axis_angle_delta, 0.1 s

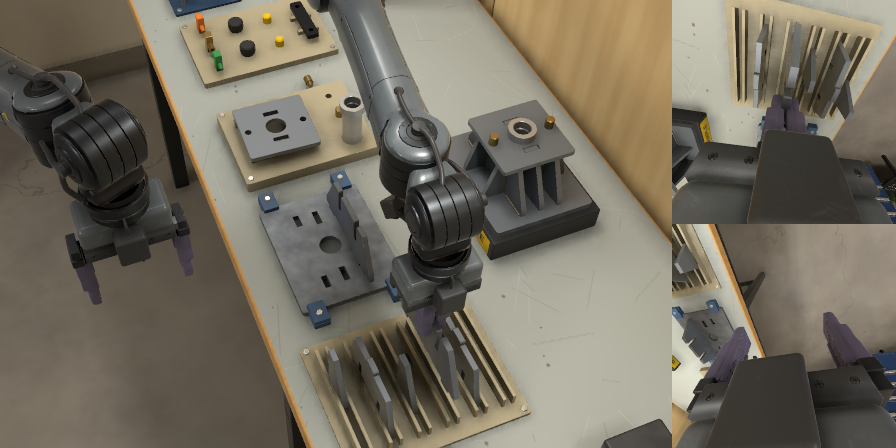R 355 -102 246, 0 0 -100, 0 -100 0, 94. L 465 215 127, 0 0 -100, 0 -100 0, 8. Base. Camera 990 -113 1070, -59 23 -78, 37 93 -1

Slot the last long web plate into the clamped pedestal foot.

right position: 0.0 0.0 0.0
left position: -2.9 -0.8 2.9; gripper: 0.0
